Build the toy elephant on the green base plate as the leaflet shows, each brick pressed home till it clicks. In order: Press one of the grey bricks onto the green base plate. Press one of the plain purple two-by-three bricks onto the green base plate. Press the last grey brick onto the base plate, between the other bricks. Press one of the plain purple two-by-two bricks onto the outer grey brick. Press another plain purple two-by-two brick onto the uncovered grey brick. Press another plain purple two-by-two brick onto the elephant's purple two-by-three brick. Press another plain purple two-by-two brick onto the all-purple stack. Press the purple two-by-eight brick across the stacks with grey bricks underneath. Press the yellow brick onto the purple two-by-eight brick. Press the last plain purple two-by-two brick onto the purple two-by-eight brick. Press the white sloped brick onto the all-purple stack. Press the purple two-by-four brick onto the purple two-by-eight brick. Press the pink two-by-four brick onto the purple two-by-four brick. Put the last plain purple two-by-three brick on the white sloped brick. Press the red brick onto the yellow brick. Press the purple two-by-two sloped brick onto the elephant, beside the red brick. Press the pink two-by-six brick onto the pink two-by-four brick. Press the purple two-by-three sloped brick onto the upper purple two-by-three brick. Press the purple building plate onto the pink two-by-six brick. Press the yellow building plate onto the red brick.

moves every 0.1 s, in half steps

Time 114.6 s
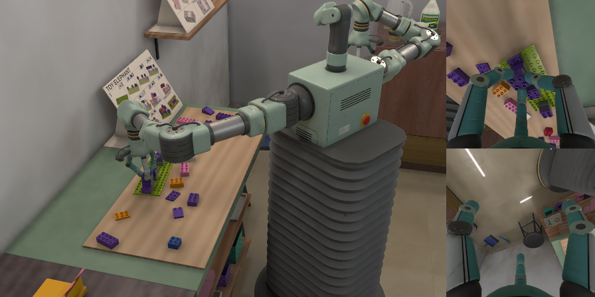C532 R631705745500600500404500471142t500418647i571541647m429541647e692678730 L425745611508600499401508514025t500516643i520491645m480491645e461682554

L501506502
L502512501
L502516499
L502516499
L502514499
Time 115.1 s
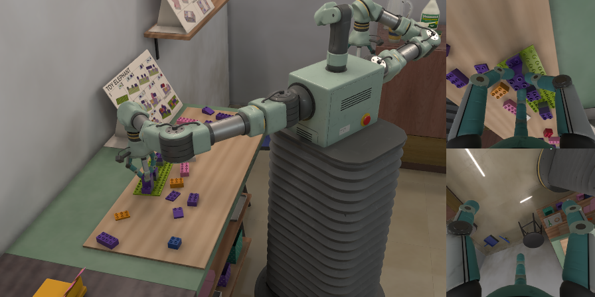C532 R631705745500600500404500471142t500418647i571541647m429541647e692678730 L425746611508600499401508514024t500516642i521491645m480491644e461682554

hold
hold
L501504498t500490495i474508486m524511486
L503496497t500497499i490503497m509503497
L504496499t500501500i500500501m500499500
L502496499t500502500i501499500m499499500
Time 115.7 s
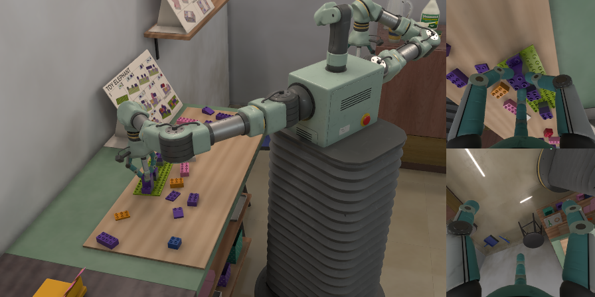C532 R631705745500600500404500471142t500418647i571541647m429541647e692678730 L425746611508600499401508514027t500517643i522491645m479490645e461682554

Lt500503500i502499500m498499500
Lm499499500
hold
L504496499t500503500i502498500m498498500
L504482499t500514502i510491500m491493501
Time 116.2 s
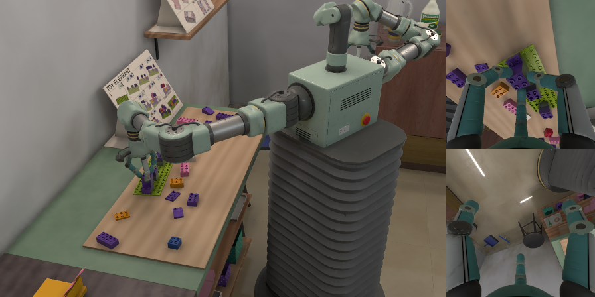C532 R631705745500600500404500471142t500418647i571541647m429541647e692678730 L425746611508600499401508514034t500522643i525489645m476488645e461682554

L505464503500502500500t500516503i511490501m490493501
L516450526500512500500t500514503i508493501m492494501
L535444554500526500500i503497501m495496501
L554452588501540502500t500504501
L569462611501550502500
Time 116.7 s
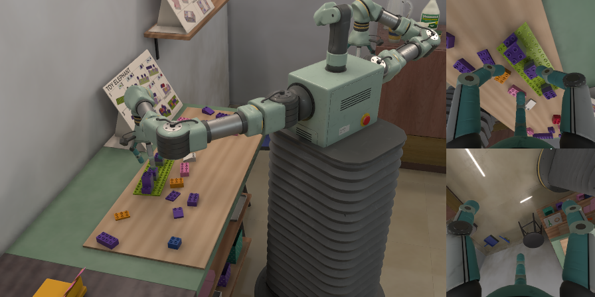C532 R631705745500600500404500471142t500418647i571541647m429541647e692678730 L431736622507600498405507530061t500538646i534481646m467481647e458681558

L577476623501556502500
Re498500501 L580484626501558502500e460490598
L580490626501560504500
L580494626503560503500
L582498626502560501500
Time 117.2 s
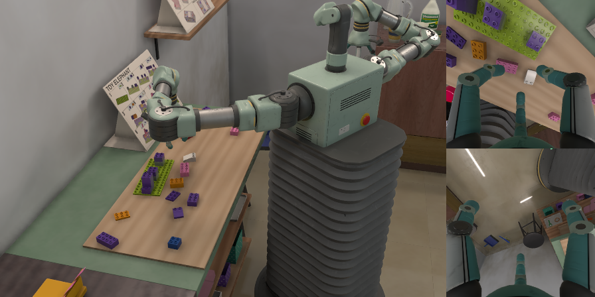C532 R631705745500600500404500471142t500418647i571541647m429541647e692678730 L448734650503600496428505570062t500539647i534481646m467481647e450680580

L580502626502558499500
L580504626502558499500
L578506627502558501500
L580508626504558501500
L580510626504558501500
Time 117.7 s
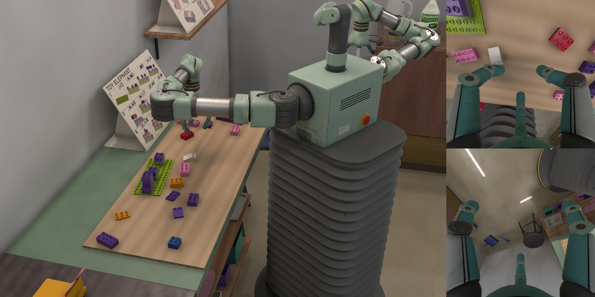C532 R631705745500600500404500471142t500418647i571541647m429541647e692678730 L466735680501600496466504594062t500539647i534481646m467481647e448679610

L579512625504558501500
L577512625504558501500
L577514625504558501500
L577516625504558499500
L577520623504558499500
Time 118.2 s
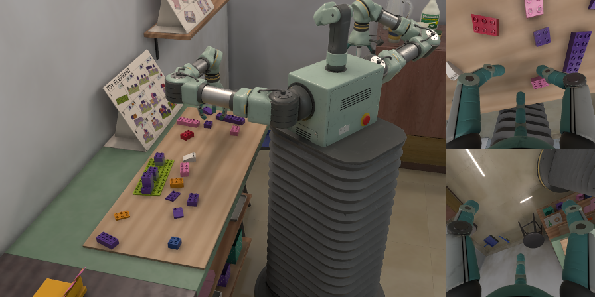C532 R631705745500600500404500471142t500418647i571541647m429541647e692678730 L483739708500600498511502599062t500539647i534481646m467481647e456679641

L575522619504558499500
L568524609504552499500
L557526593504544501500
L542526569502532501500
L528524544502522499500
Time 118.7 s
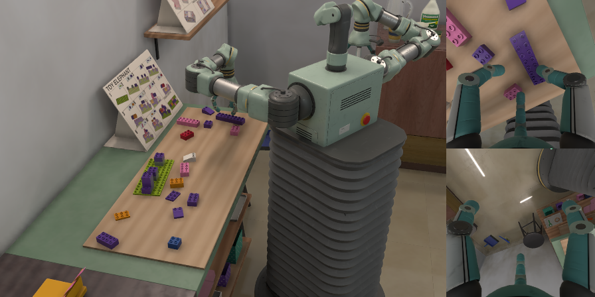C532 R631705745500600500404500471142t500418647i571541647m429541647e692678730 L497745731499600499545501589062t500539647i534481646m467481647e471681663

L515522521502512499500
L506516507
L499510498
L499502498
hold
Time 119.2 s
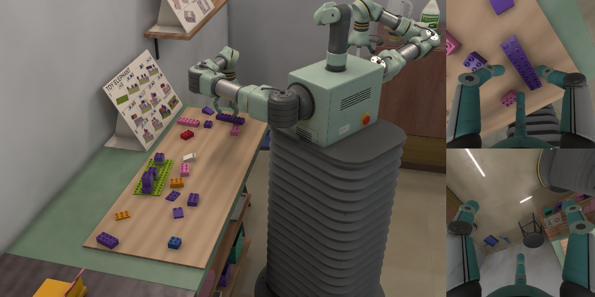C532 R631705745500600500404500471142t500418647i571541647m429541647e692678730 L498748733500600500548500588062t500539647i534481646m467481647e474683666

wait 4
L498496494
hold
hold
L499498496
hold
hold
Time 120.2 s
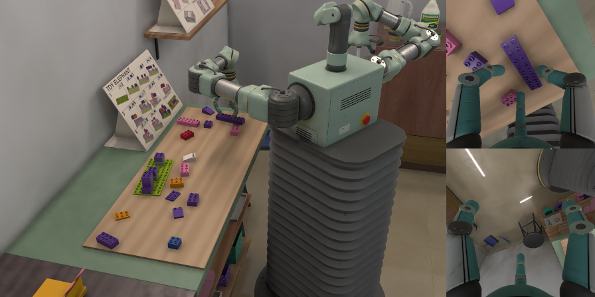C532 R631705745500600500404500471142t500418647i571541647m429541647e692678730 L498748732500600500548500588062t500539647i534481646m467481647e474683666

L498506501
L497516503
L499526502
L500530500
L501530498
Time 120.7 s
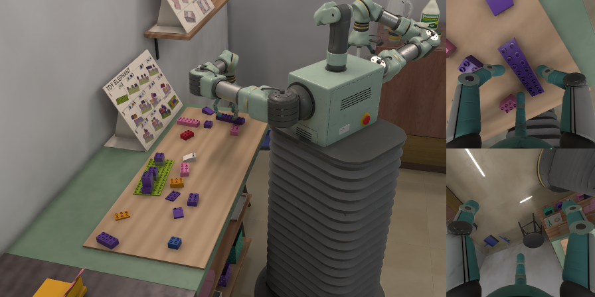C532 R631705745500600500404500471142t500418647i571541647m429541647e692678730 L497753733500600500548500588062t500539647i534481646m467481647e475686667

L499528498
L499518498
L499510496
hold
L501500496
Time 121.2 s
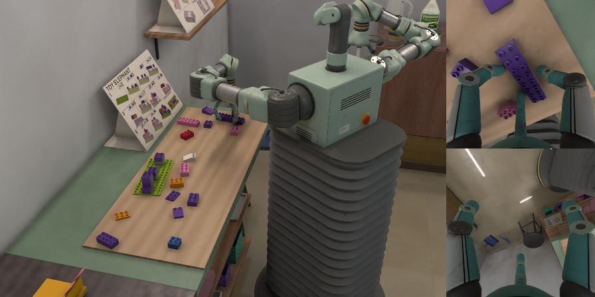C532 R631705745500600500404500471142t500418647i571541647m429541647e692678730 L497757733500600500548500588062t500539647i534481646m467481647e475688667

hold
Lt500496500i496502500m504502500
Lt500488500i490506500m511506500
Lt500488500i490506500
Lt500488500i490506500m511506500
Lt500496498i495503498m505503498
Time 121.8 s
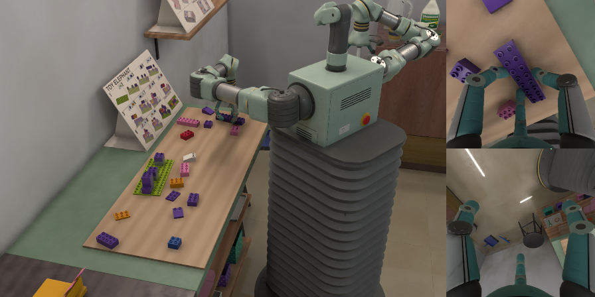C532 R631705745500600500404500471142t500418647i571541647m429541647e692678730 L498757733500600500548500588043t500529648i526485647m475485648e475688667

Lt500486494i482510492m518511491
Lt500476487i471517482m529518481
Lt500473486i470518480m530519479
Lt500471486i474518483m529520481
Lm520519486
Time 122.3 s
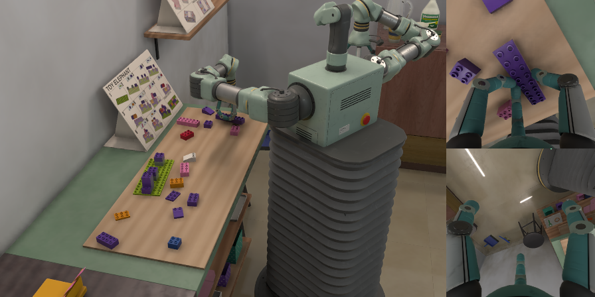C532 R631705745500600500404500471142t500418647i571541647m429541647e692678730 L498757733500600500548500588023t500528646i507486639m494486639e475689667

Lt500472487i488517490m512518490
hold
hold
L499482496
L495464491500502500500
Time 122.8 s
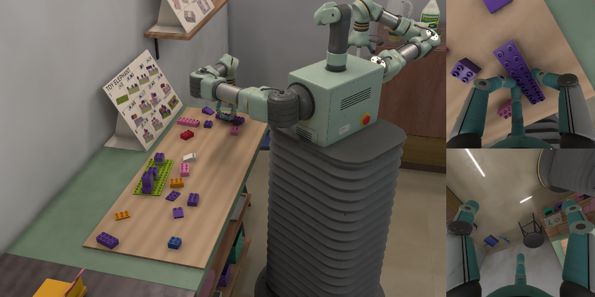C532 R631705745500600500404500471142t500418647i571541647m429541647e692678730 L497756733500600500548500588022t500528646i507486640m494486640e475688667

L479448471500510500500
L460444443500520500500
L438448412500530500500i488518489m511519488e433468422
L422454392500538500500
L414462380499542498500
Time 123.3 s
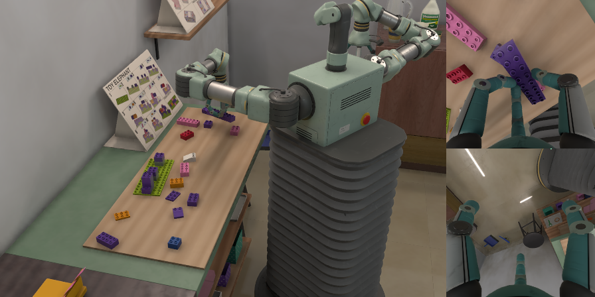C532 R631705745500600500404500471142t500418647i571541647m429541647e692678730 L486745718499600501565500576022t500528646i507487640m494487640e464680654

L411468376499544498500
L410474375499546498500
L410476375500546500500
L410478375498546501500i489519489m511520488
L410482375498544501500
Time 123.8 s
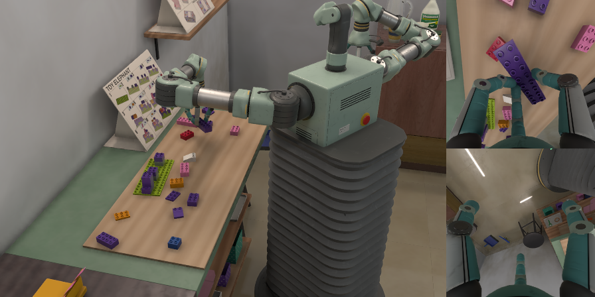C532 R631705745500600500404500471142t500418647i571541647m429541647e692678730 L465740690500600501587500549022t500528646i507487640m494487640e450674624

L410486375498544501500
L410488375500546500500
L410490375500546500500
L410492373500546500500
L408496375498546501500
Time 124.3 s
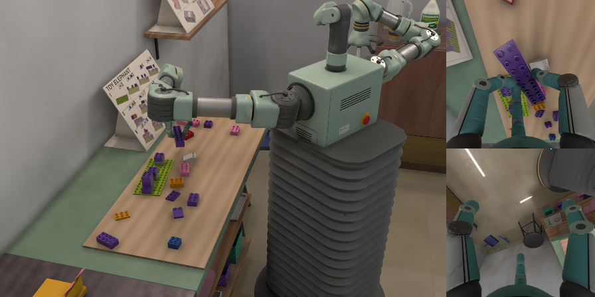C532 R631705745500600500404500471142t500418647i571541647m429541647e692678730 L445738662500600501599499516022t500528646i507487640m494487640e448672594

L411498376498546501500
L419504389498542501500
L431508404500536500500t500471486i490520489m510521489
L449514428500526500500
L466518450498518501500
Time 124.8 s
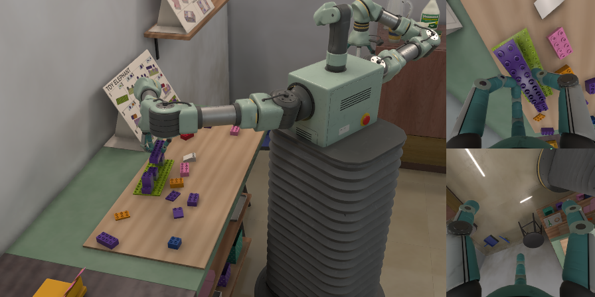C532 R631705745500600500404500471142t500418647i571541647m429541647e692678730 L429740640501600501599499489022t500528646i507487640m494487640e452674575

L482518474498510501500
L495516489
hold
L502502499
hold
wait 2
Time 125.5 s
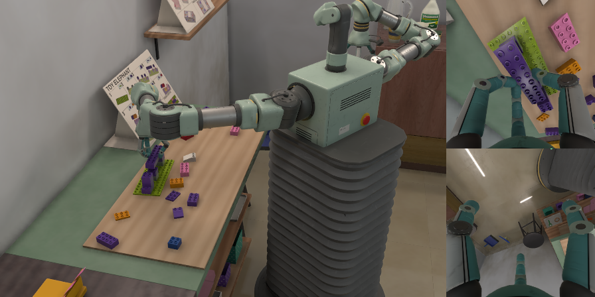C532 R631705745500600500404500471142t500418647i571541647m429541647e692678730 L427743638501600500599499486022t500529646i507487640m494487640e452675573

L502498499
L502498501
hold
Li491520490m508521489
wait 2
L502504499498500492500
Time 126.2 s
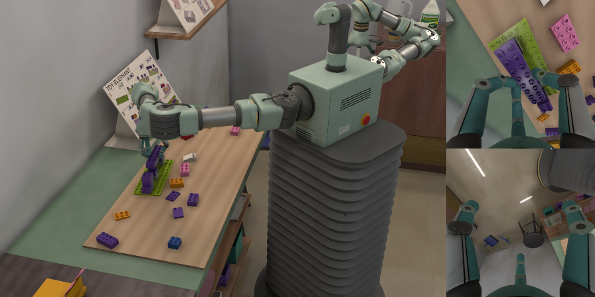C532 R631705745500600500404500471142t500418647i571541647m429541647e692678730 L427743639501600500599499486022t500529646i507487640m494487640e452675573

L502512499496498487500
L502516499
L501514498496498495500
L502508499
L502502501500500500500
